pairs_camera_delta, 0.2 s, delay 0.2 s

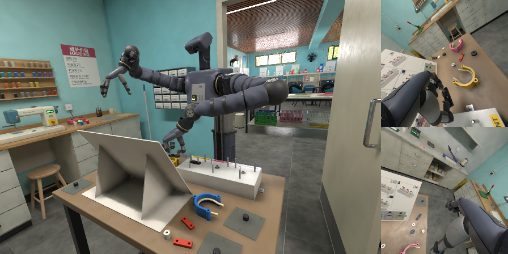R -365 -166 873, 7 97 25, -86 18 -47, 96, tips 15 -12 123, 21 106 124, 4 106 125, -13 107 122, -28 104 102. L -76 125 808, 6 97 24, 96 0 -26, 22, tips 17 -22 106, 17 -72 108, 6 -45 64, -10 -42 57, -21 -41 52. Base. Camera 415, -7 -97 -25

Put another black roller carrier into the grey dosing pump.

R: position x=+0 y=+0 z=+0 rotation rx=+0.0 ry=+0.0 rz=+0.1 | L: position x=+91 y=-23 z=-46 rotation rx=+1.0 ry=+7.7 rz=+1.3 grip=-15 thumb thumb_x=+0 thumb_y=-3 thumb_z=-1 index index_x=+1 index_y=+5 index_z=-1 middle middle_x=+0 middle_y=+0 middle_z=+1 ring ring_x=+0 ring_y=+0 ring_z=+0 little little_x=+0 little_y=+0 little_z=+0 | base forward=+0 left=+0 turn_left=+0.0
